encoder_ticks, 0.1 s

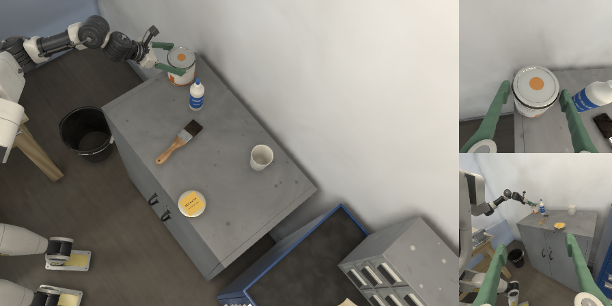R joints 33 69 -3 139 -41 26 -107, 390 -170 270, 12 96 -24, 99 -14 -4, 124. L joints -1 54 48 107 -54 -38 -94, 488 774 119, 68 39 -62, 49 -87 0, 107. Torso joints 474. Camera 630 -62 1309, 7 38 -92, 99 10 12
2423,2828,2016,3626,1585,2343,831,124,2035,2667,2591,3265,1429,1615,976,107,474

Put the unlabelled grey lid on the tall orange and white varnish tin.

2422,2828,2016,3626,1585,2344,831,124,2035,2665,2592,3266,1430,1614,975,116,474
